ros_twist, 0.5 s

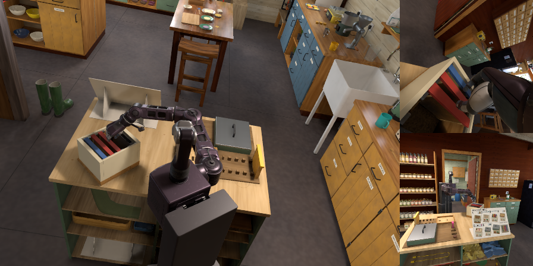R 575 41 223, 35 7 -93, -18 98 1, 13, tips 13 21 104, 13 57 106, 6 36 62, -8 33 56, -17 33 50. Base. Camera -510 459 1327, 56 -50 -65, -54 -82 17

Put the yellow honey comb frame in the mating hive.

twist: {linear: {x: -0.004, y: -0.008, z: 0.003}, angular: {x: 0.00, y: 0.00, z: 0.00}}
gripper: {position: 0.013}
thumb: {thumb_x: 0.000, thumb_y: 0.000, thumb_z: 0.000}
index: {index_x: 0.000, index_y: 0.000, index_z: 0.000}
middle: {middle_x: 0.000, middle_y: 0.000, middle_z: 0.000}
ring: {ring_x: 0.000, ring_y: 0.000, ring_z: 0.000}
little: {little_x: 0.000, little_y: 0.000, little_z: 0.000}
cmd_vel: {linear: {x: -0.191, y: -0.160}, angular: {z: -0.340}}
